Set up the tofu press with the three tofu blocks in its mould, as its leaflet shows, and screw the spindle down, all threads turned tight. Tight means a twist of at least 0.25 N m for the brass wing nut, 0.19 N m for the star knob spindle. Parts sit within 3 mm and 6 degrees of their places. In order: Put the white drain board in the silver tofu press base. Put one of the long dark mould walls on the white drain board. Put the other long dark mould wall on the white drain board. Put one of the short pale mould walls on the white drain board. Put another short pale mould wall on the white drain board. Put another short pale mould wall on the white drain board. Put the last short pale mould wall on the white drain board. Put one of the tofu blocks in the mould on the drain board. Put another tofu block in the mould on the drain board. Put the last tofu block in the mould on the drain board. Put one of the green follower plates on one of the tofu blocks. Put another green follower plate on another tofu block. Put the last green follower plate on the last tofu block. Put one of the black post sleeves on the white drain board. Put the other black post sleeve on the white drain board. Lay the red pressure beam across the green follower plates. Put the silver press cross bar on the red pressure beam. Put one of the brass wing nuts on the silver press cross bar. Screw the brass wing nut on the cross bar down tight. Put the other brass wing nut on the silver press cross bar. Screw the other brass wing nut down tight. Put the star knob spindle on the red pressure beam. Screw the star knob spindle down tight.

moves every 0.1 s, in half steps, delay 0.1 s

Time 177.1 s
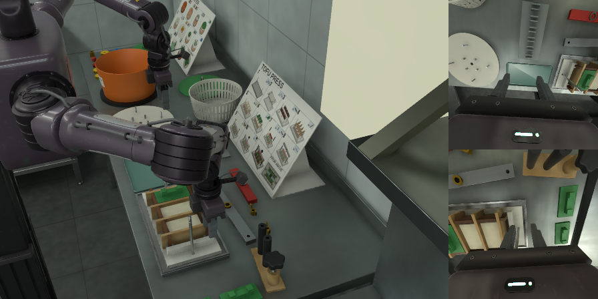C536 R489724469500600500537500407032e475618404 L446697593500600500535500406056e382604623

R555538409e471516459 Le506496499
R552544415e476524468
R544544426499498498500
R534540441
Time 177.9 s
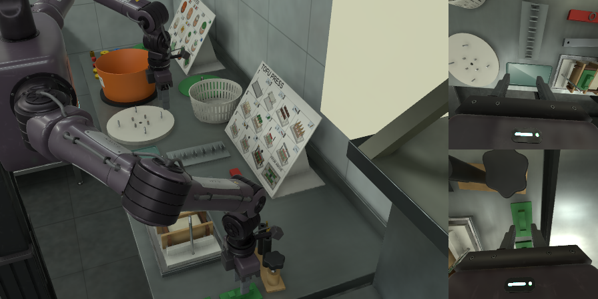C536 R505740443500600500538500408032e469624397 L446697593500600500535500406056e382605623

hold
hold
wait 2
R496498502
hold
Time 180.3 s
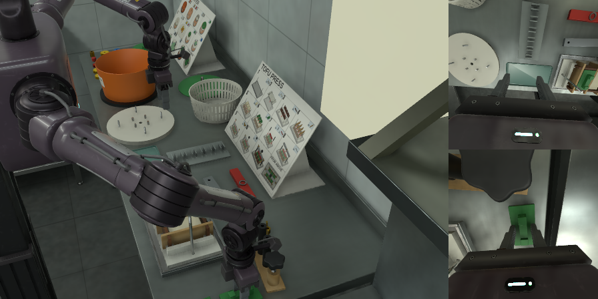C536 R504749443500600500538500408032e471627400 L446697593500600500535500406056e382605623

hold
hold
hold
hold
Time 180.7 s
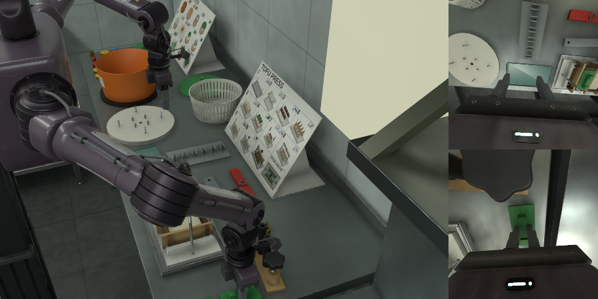C536 R504749443500600500538500408015e471627400 L446697593500600500535500406056e382605623

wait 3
R497480499
R495462503
R485450519
R474444539
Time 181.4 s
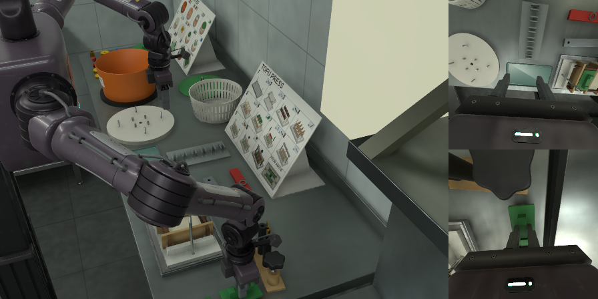C536 R504744444500600500538500408015e470625398 L446697593500600500535500406056e382605623

R465444562
R460448581500502500500e524484532
R471452593
R482456601
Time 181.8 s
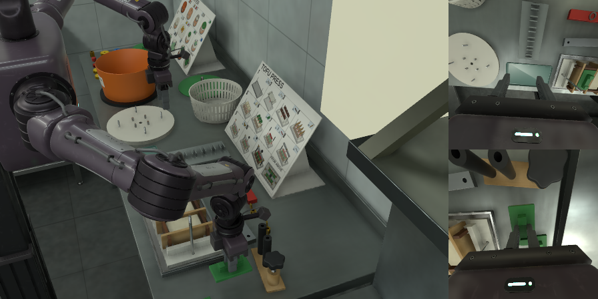C536 R497732459501600500537500407015e474621403 L446697593500600500535500406056e382604623

R486458603
R482460601500502500500
R464470593
R442482582501502502500e525502571
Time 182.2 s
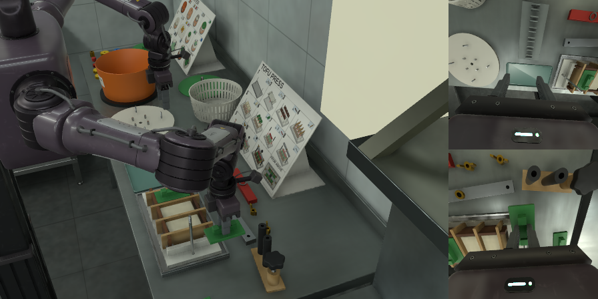C536 R493723482501600500536499407015e482621419 L446697593500600500535500406056e382604623

R424492573e520506571
R413496570e517510573
R407500564
R410504556500502500500
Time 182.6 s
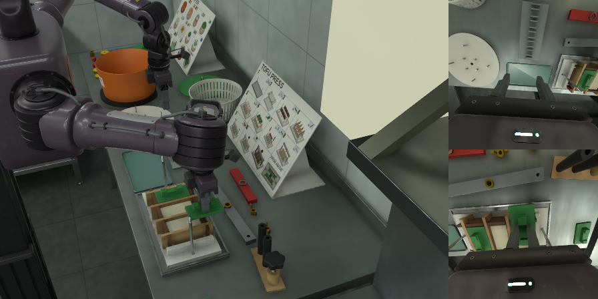C536 R476722499500600500536500407015e486623434 L446697593500600500535500406056e382604623

R425510543
R445516528
R470518512
R488520499
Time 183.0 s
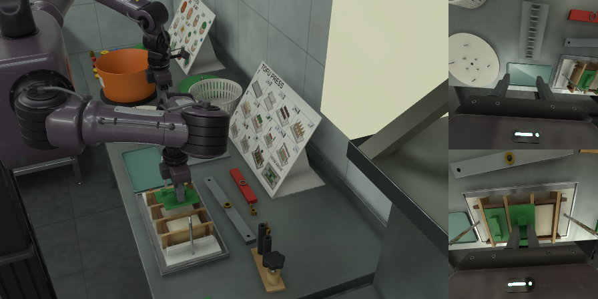C536 R461725508500600500535500406015e486628445 L445697594500600500535500406056e382604623

R498516496
R498512496
hold
hold
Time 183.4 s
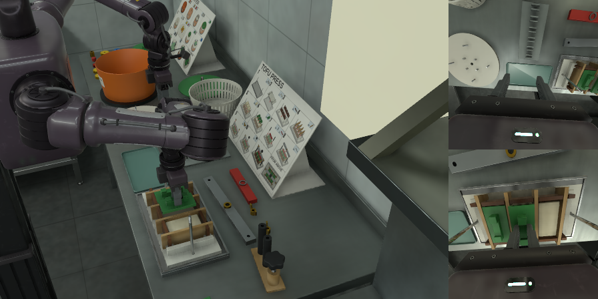C536 R461728508500600500535500406015e486629445 L446697593500600500535500406056e382604623

hold
R499498498
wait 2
R500500496
hold
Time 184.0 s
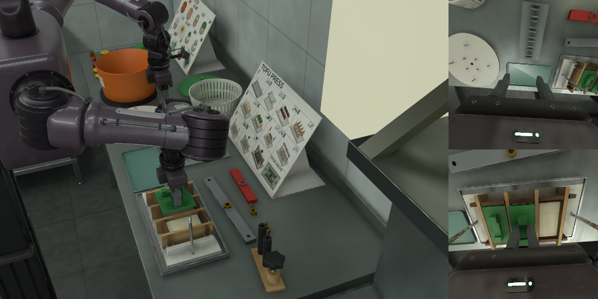C536 R461728508500600500535500406015e486629445 L446697593500600500535500406056e382604623

hold
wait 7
R500500496
R500502496500502500500
R501506497
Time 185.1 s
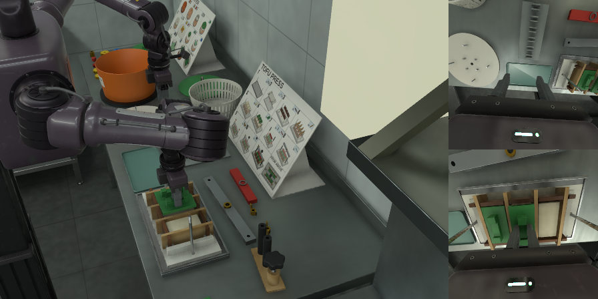C536 R461729507500600500535500406015e486629445 L446697593500600500535500406056e382604623

R499508498
R499508498
R498508496
R498510496
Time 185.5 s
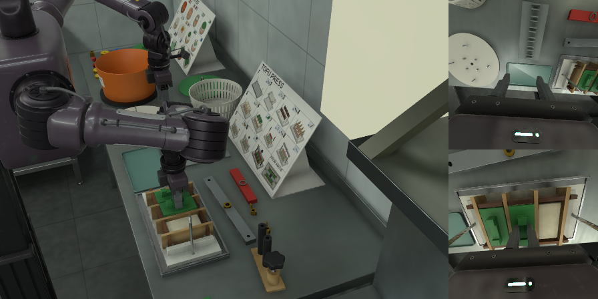C536 R461731508500600500534500406015e485631445 L446697593500600500535500406056e382604623

R498508496
hold
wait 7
R499498498502500499511
hold
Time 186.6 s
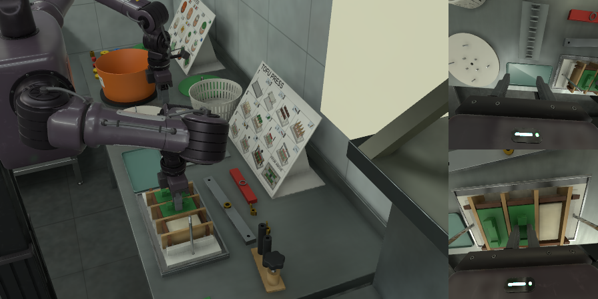C536 R461732507500600500534500406015e485631445 L446697593500600500535500406056e382604623

hold
hold
hold
hold
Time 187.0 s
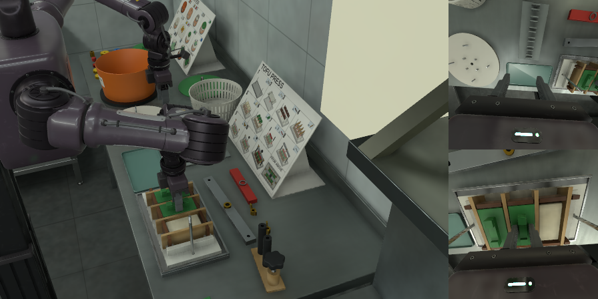C536 R461732508500600500534500406026e485631445 L446697593500600500535500406056e382604623

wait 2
R498482496
R498464496
R500446491
R503436480500500500506e505454479
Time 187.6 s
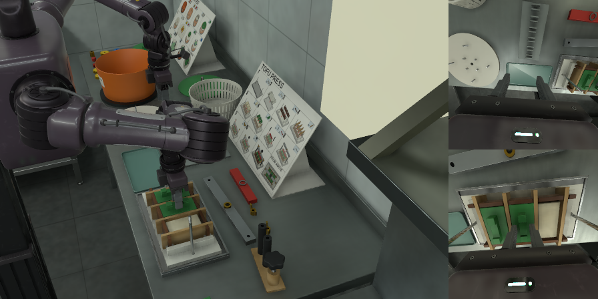C536 R461726507500600500534500406026e486628443 L446697593500600500535500406056e382604623

R507434458500498500500e501442461
R512434434e496430434 Le506500499
R517438414500498500500e485436413
R520444403500496500500
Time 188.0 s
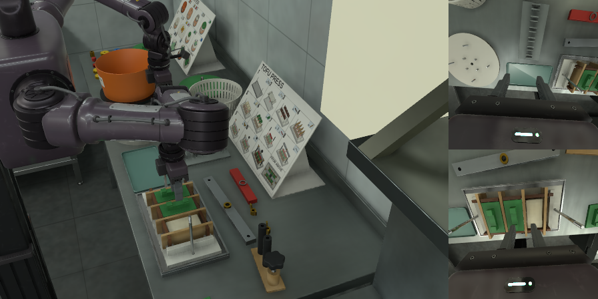C536 R464712497501600501535500406032e484613429 L446697593500600500535500406056e382604623

R521460395
R520476391498496501500
R521490388498496501500
R520500391500496500500
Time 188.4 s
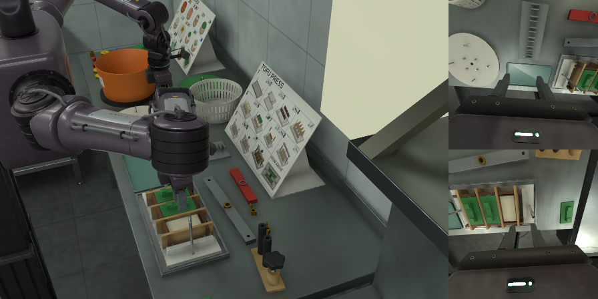C536 R468704473500600501538500408032e472612401 L446697593500600500535500406056e382604623

R521518395500496500500
R518538404
R516562416498498501500
R514580429497496499500
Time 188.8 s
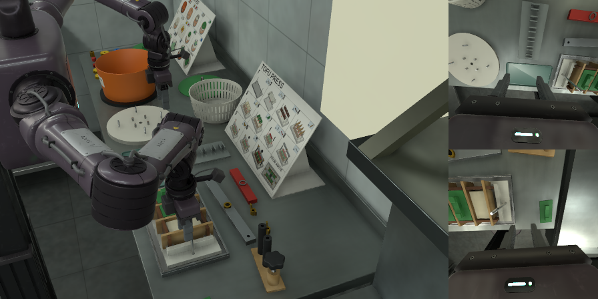C536 R473710451500600501540501408032e454618383 L446697593500600500535500406056e382604623

R512588434
R513590436500498500500
R511582444
R507570458501498497500
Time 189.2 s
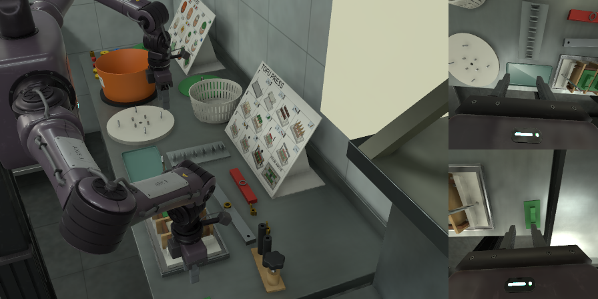C536 R476730437499600500542501409032e449621380 L446697593500600500535500406056e382604623

R503550476
R501530488
R499514498
hold
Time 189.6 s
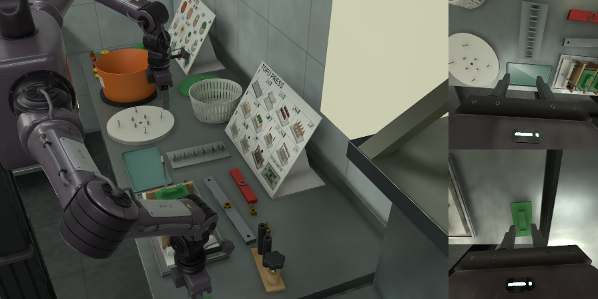C536 R477740431500600500543500410032e450622381 L446697593500600500535500406056e382604623

hold
hold
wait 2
R498498501
R497498504
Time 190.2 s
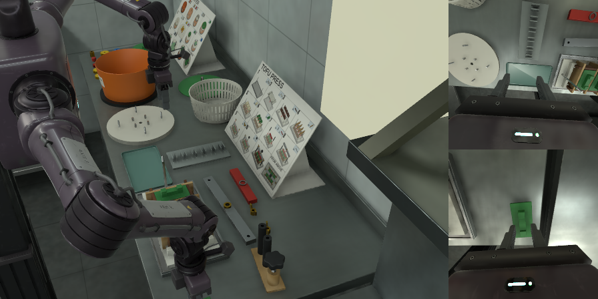C536 R477740432500600500543500410032e450622381 L446697593500600500535500406056e382604623

hold
hold
hold
R496508502
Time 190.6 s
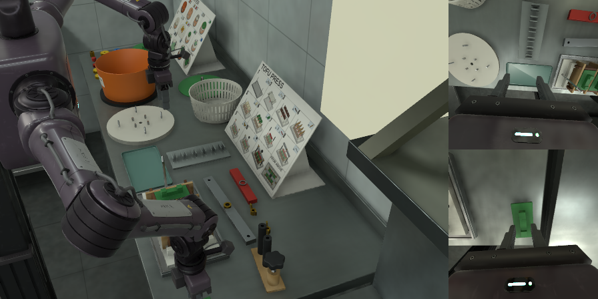C536 R477740432500600500543500410032e450622381 L446697593500600500535500406056e382604623

R496518502e511510508
R496526502e514518513
R496530502e517516514
R498526501e517512514
